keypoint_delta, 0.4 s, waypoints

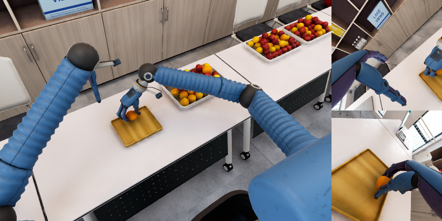R -128 868 686, 0 100 0, -84 0 -55, 52, tips 15 10 145, 24 75 142, 6 78 142, -9 36 57. L -260 620 614, 0 100 0, 55 0 -84, 116, tips 15 27 139, 24 -111 142, 6 -111 142, -9 -31 71. Camera 1659, 3 77 64, 100 -4 0

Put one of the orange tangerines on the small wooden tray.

R500511500488500492514500508t500516501i499488498m500487497r500500500 L500500500500500500500500500t500500500i500500500r500500500
